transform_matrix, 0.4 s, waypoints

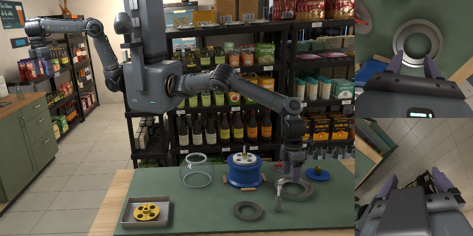R 428 -345 509, 0 0 -100, 0 -100 0, 94. L 209 813 84, -1 0 -100, 76 65 -1, 55. Base. Camera 1256 967 716, -79 -51 -34, -52 85 -7
right matrix: 1.000 0.001 0.001 0.428 0.001 -1.000 0.000 -0.345 0.001 0.000 -1.000 0.509; gripper: 0.094
left matrix: -0.653 0.757 -0.005 0.209 0.757 0.653 -0.002 0.813 0.002 -0.005 -1.000 0.084; gripper: 0.055
base: 0.000 0.000 0.000

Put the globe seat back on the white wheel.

left matrix: -0.653 0.758 -0.004 0.209 0.758 0.653 0.004 0.826 0.006 0.000 -1.000 0.067
